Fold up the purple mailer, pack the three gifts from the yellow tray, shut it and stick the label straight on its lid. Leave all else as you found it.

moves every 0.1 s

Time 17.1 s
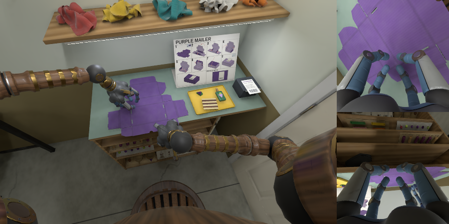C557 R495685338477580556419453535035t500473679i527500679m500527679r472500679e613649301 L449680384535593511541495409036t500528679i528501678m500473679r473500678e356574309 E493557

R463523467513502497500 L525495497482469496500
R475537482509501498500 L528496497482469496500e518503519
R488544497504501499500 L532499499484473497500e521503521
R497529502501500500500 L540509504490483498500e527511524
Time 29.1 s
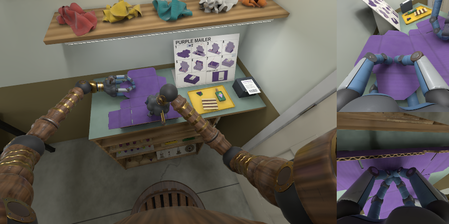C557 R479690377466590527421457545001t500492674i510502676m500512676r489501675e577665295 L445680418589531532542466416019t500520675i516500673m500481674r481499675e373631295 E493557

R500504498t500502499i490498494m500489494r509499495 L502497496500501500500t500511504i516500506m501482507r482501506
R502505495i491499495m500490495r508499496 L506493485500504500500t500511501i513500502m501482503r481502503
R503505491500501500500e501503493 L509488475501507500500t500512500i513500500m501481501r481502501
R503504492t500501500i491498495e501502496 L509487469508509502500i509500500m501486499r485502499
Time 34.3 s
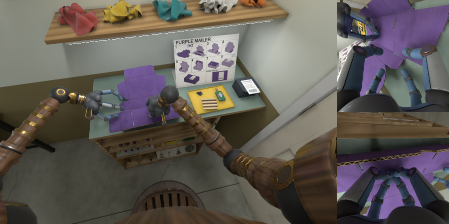C557 R480690376466590527422457545001t500492674i511503676m499513677r488502676e577666294 L430681378577561517477552418080t500549679i550500679m500450679r450500678e355629264 E493557

Rt500497502i497497499m501495497r503498498 L525498506
Rr503498499 L516491491503500498500
Rt500496503m501495498 L509485478506499496500e499509471
Rt500497502m501494497r504498498 L511483475508499493500
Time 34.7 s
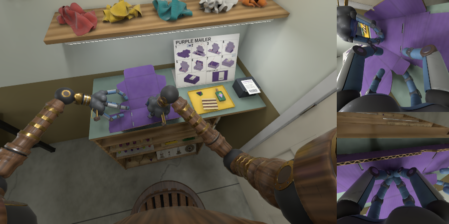C557 R480690375466590527422457545002t500492674i511503676m499514677r488502676e577666293 L437677375578558520479556420080t500549679i550500679m500450679r448500679e356632259 E493557

Ri496497498 L517485478509500491500
L524489487507501492500r503501500
R500508501i496497499 L530492495503501495500
Rt500498502i495497498m501493496 L532497503501501498500r504500500e507506509
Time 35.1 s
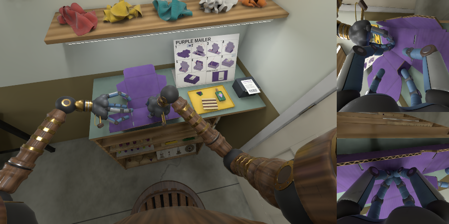C557 R480690376466590527422457545001t500492674i511503676m499513677r488502676e577666294 L447672369584548526485566426080t500549679i550500679m500450679r449501679e361640251 E493557

Rr505498497 L530502509e506504517
Ri494497498 L526506515e509505521
Ri495497498 L521509517e510505521
Rr505498498 L511507510e506503512
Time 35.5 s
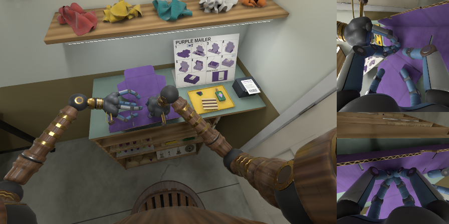C557 R480690376466590527422457545001t500493674i511503676m499513677r488502676e577666294 L458674375584547525485566426080t500549679i550500679m500450679r452500679e364641259 E493557

L502501501e501501501
Rm501494497r504498498 L492494491r499500500e496498490
R500508501499500499500t500497502i496497498 L484490484t500497500i496500500m500504500r504500500e492496482
R500508503494499498500 L478491484t500491500i491500500m500509500r509500500e492496481
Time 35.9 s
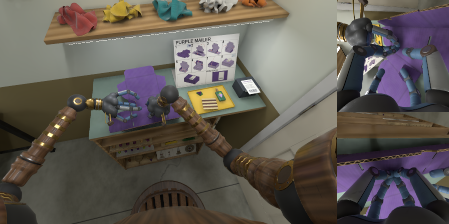C557 R480690376466590526421458545001t500493674i511503676m499513677r488502676e577665294 L455673372584547526485566427079t500549679i549500679m500451679r453500679e363641255 E493557

R499508505488499497500i497497499 L476495488t500488500i488500500m500512500r512500500e493496484
R499508506486498496500i496497499 L475499492t500492500i492500500m500508500r502500500e494496488
R499508506486498496500t500498502i495497498r504498499 L474497492t500492497i487500496m500513496r512500496e493495488
R499508506486498496500i494497497m500492496r505498498 L477478484t500482492i473500488m500527488r527500488e487489484
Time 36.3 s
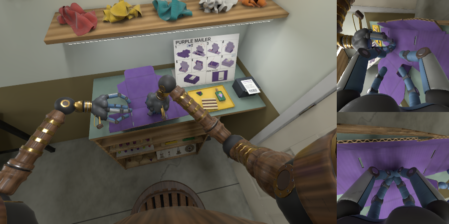C557 R480690377470595508419470550001t500492674i512503676m500513677r489502675e577658310 L443671368584547526485566427054t500537678i537500678m500463678r462500678e360639248 E493557

R499508505486498496500i493497497 L485462475499500504500t500499500i499500500m500501500r501500500e479479481
R499508505487498497500 L501470472497499516500t500495499i492500498m500508498r507500498
R499508505488498497500i494498497m500493496 L518486471495499528500t500508504i512500506m500488506r487500506
R499508504492499498500i495498497r503498499 L532498471495498531500t500498500i496500499m500504499r504500499
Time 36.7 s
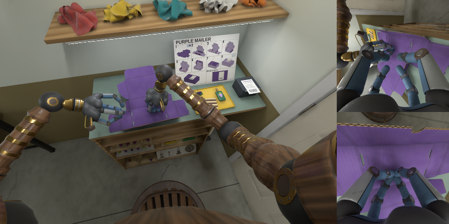C557 R480689378475596487416485552001t500492674i511502677m500513677r489501675e574650322 L442660356571566525472558424037t500530676i526500675m500473675r473500675e348624246 E493557

Rt500498502i496498498m500495497r502499500 L538505470496498530500t500505503i508500504m500492504r492500504
L543509469497498524500i506500502
L546512468499498517500
Rr501499500 L544520470500498512500
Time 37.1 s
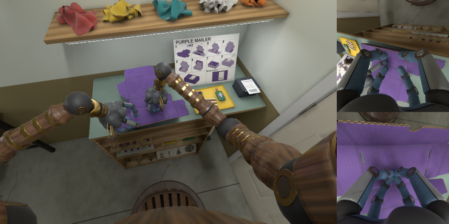C557 R479689378476596484416487552002t500491675i512501677m500513677r490501675e572649323 L459665342542588524456542421048t500534679i534500678m500467679r466500679e346616265 E493557

Rt500498502m500496498 L539527474500498510500r499500500
Ri496499498 L524535484500499507500
L509538496
Ri497499498 L500523507
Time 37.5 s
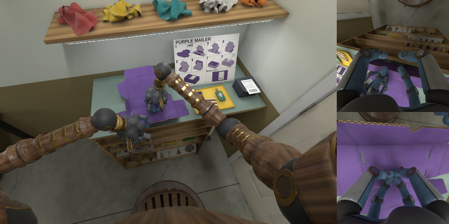C557 R479689378476596485416487552002t500491675i512501677m500513677r489501675e572649323 L469679335532591525454538420049t500535679i535500679m500466679r469502678e354625272 E493557

L495503516501500500500
Rt500497502m500497498r500499500 L495498524501501500500r489496504
Rr500499501 L495499526501501500500r486495505
Rm500496498 L495504526r485496506
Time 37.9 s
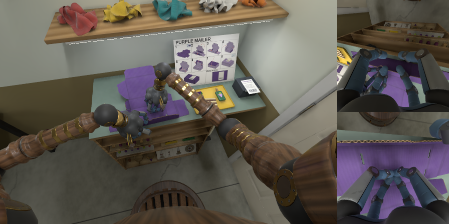C557 R479689379476596485416487552002t500491674i512502677m500513677r489501675e572649324 L467678343529591528453539421049t500535679i535500679m500466679r470498677e355623277 E493557

Rt500499501i494498497m500494497r503499499 L495506525r488500504
Rt500500501i493498497m500492496r504499499 L494507522498501497500r492501503
L493509521498501498500r494501502
Ri493499496 L495508514
